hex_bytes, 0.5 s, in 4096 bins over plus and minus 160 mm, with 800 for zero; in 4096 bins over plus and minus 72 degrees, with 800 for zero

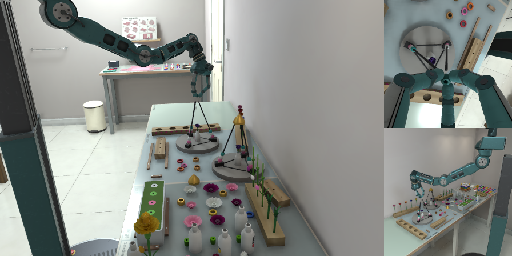R 11 356 1353, -19 94 -29, -98 -18 7, 12, tips 0 -16 152, 9 5 152, -14 8 153. Base. Camera 620, -1 36 93, 100 3 0

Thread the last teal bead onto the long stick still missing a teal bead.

7F78028FD7FB8017C6FFF800800800800800800800800800800800800
